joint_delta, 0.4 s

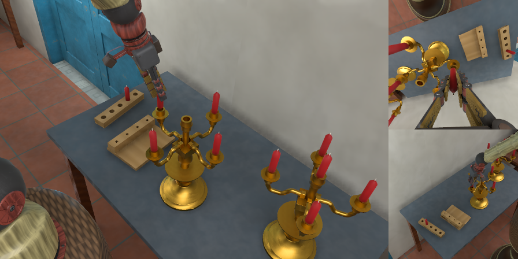R joints -28 -5 35 107 -21 31 55, 508 195 1085, 30 -6 -95, 18 98 0, 17. Torso joints 294. Base. Camera 64 -450 1700, 48 53 -70, 77 -64 4

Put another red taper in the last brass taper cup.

R498503504499496495506483 B500500500
